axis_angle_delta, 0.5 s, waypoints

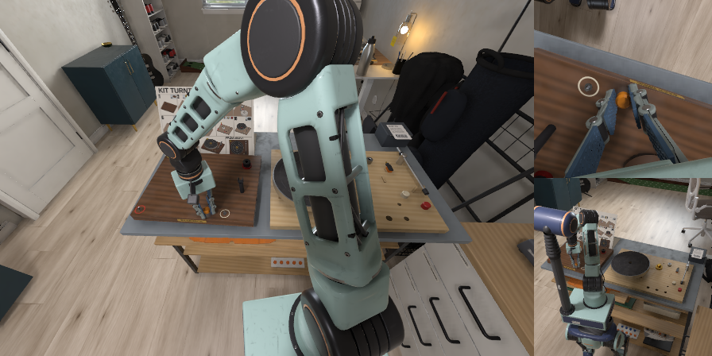R 387 271 77, 0 0 -100, -38 93 0, 21. Base. Camera -2 124 641, 66 -9 -74, -14 -99 0

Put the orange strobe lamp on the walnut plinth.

position: 0.0 0.0 0.0; gripper: 3.6
